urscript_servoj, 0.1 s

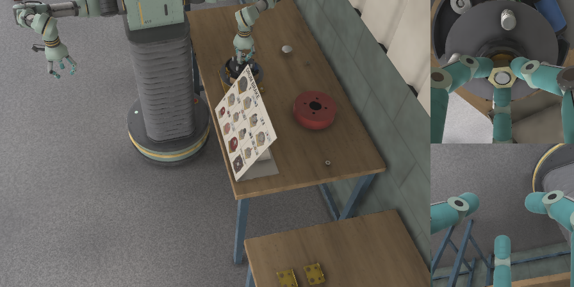R joints 131 75 -108 106 -127 139 29, 380 -450 272, 0 0 -100, -64 77 0, 50, tips 0 -33 147, 29 16 147, -29 17 147. L joints 100 74 -92 125 -122 116 93, 369 363 150, 0 1 -100, 15 99 1, 19, tips 0 18 146, 14 -9 146, -15 -8 146. Torso joints 335. Base. Camera 1843 -153 1518, -59 15 -80, 25 97 0
servoj([2.2924, 1.3076, -1.8822, 1.8439, -2.2166, 2.4234, 0.4977]) # right
rq_move(165) # right
set_thumb([0.000, -0.033, 0.147]) # right
set_index([0.029, 0.016, 0.147]) # right
set_middle([-0.029, 0.017, 0.147]) # right
servoj([1.7533, 1.2876, -1.6120, 2.1778, -2.1376, 2.0320, 1.6312]) # left
rq_move(221) # left
set_thumb([0.000, 0.018, 0.146]) # left
set_index([0.014, -0.009, 0.146]) # left
set_middle([-0.015, -0.008, 0.146]) # left
set_torso([0.335])
set_base([0.000, 0.000, 0.0000])

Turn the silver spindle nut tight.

servoj([2.2950, 1.3063, -1.8830, 1.8414, -2.2178, 2.4264, 0.4945]) # right
set_index([0.028, 0.017, 0.147]) # right
set_middle([-0.028, 0.017, 0.147]) # right
servoj([1.8373, 1.2854, -1.7055, 2.1783, -2.1061, 1.9928, 1.0046]) # left
rq_move(249) # left
set_thumb([0.000, 0.001, 0.138]) # left
set_index([-0.008, 0.005, 0.132]) # left
set_middle([0.006, 0.004, 0.133]) # left
set_torso([0.334])
